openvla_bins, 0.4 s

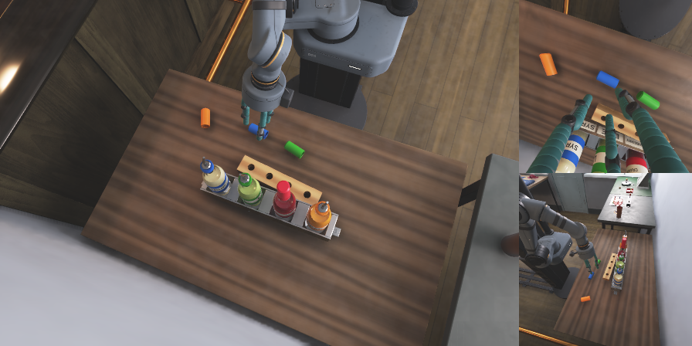R -5 -134 968, -8 40 91, 78 -54 31, 54. Camera 984, -8 -30 -95

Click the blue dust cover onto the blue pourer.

119 116 146 145 163 142 108
